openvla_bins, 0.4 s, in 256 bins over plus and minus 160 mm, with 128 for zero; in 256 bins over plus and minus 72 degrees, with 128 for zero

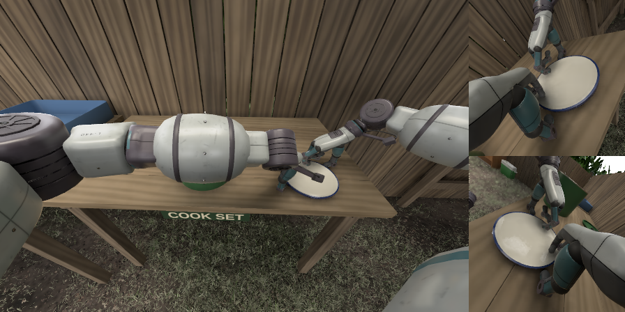R 330 39 634, -9 77 63, -100 -9 -3, 31, tips 24 23 136, 24 94 138, 9 54 93. L 189 87 574, 3 72 69, -53 60 -60, 31, tips 24 -23 136, 24 -94 137, 9 -54 93. Base. Head -28 39. Camera 439, 0 -78 -63

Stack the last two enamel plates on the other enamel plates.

120 131 125 128 128 128 67 128 128 128 128 127 128 128 128 128 136 126 131 128 128 128 66 128 128 128 128 128 128 128 128 128 128 128 128 128 128
